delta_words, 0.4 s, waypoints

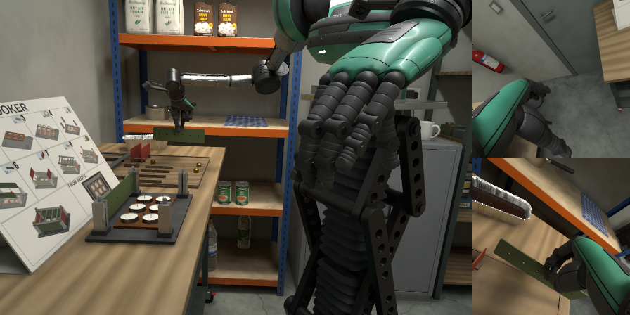R -219 205 1260, 1 100 6, 12 -6 99, 0, tips 15 42 123, 23 52 125, 7 52 125, -10 42 57, -22 41 51. L 114 78 303, 1 100 -1, 88 0 48, 96, tips 15 12 123, 21 -106 124, 4 -106 125, -13 -107 122, -28 -104 102. Base. Camera 1191, 1 24 97, 100 -3 0

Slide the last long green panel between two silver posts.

R right 14 up 32 near 85 ccw 15 tipleft 1t507543471i494477487m498479485r499501499l500500499 L right 0 tipaway 0 B500500500
